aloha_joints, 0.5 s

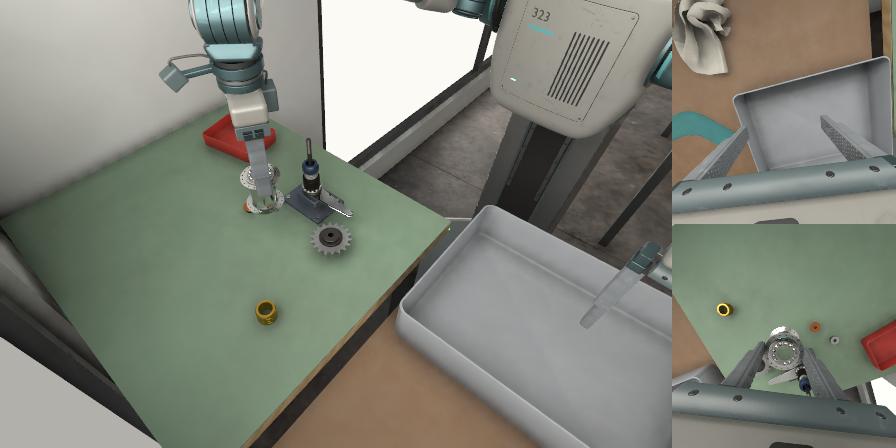R joints 104 32 -96 82 -79 93 -105, 688 -202 1017, 0 0 -100, -43 -90 0, 67. L joints 106 61 -92 110 -79 98 -130, 542 365 1022, 0 0 -100, 0 -100 0, 128. Torso joints 647. Base. Camera 927 256 1459, -44 -49 -75, -74 67 -1
[1.852, 1.063, -1.607, 1.921, -1.371, 1.717, -2.270, 1.00, 1.815, 0.554, -1.668, 1.423, -1.371, 1.630, -1.837, 0.53, 0.647, 0.000, 0.000, 0.000]

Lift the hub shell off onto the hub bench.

[1.854, 1.063, -1.605, 1.922, -1.368, 1.720, -2.270, 1.00, 1.704, 0.552, -1.725, 1.432, -1.452, 1.498, -1.833, 0.45, 0.646, 0.000, 0.000, 0.000]
